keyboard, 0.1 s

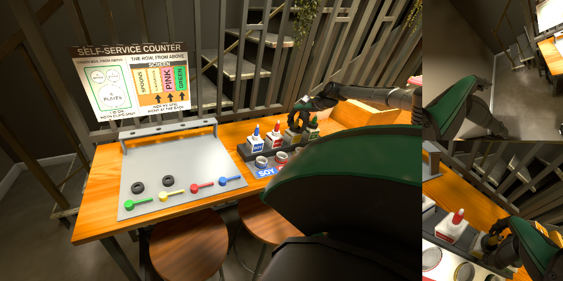R 369 414 664, 0 100 -1, -28 1 96, 48, tips 15 15 124, 24 78 126, 6 78 125, -10 40 65, -21 39 59. L -492 -12 -126, 0 100 0, 71 0 -71, 96, tips 15 12 123, 21 -106 124, 4 -106 125, -13 -107 122, -28 -104 102. Base. Head -45 36. Camera 525, 0 59 81, 100 -1 0

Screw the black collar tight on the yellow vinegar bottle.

R> s1 q8 x10 thumb 0 1 0 index 0 -1 0 middle 0 -1 0
